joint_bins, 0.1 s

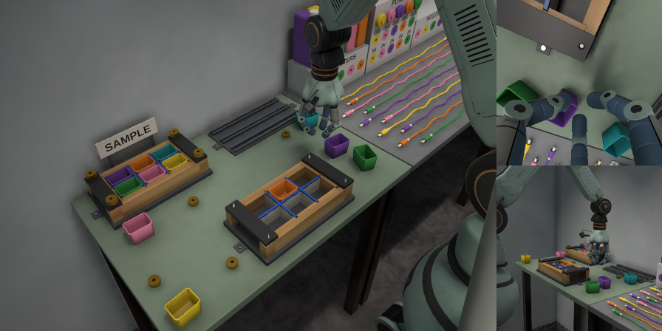R joints 13 23 112 3 38 -8, 419 -99 885, -2 1 -100, 99 -13 -2, 21, tips 0 -19 147, 16 9 147, -16 10 147. Torso joints 251. Base. Camera -93 534 1496, 59 -46 -67, -65 -76 -5

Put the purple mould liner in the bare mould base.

134 131 124 130 128 123 37 128 128 128 128 128 128 128 128 128 128 128 128 128
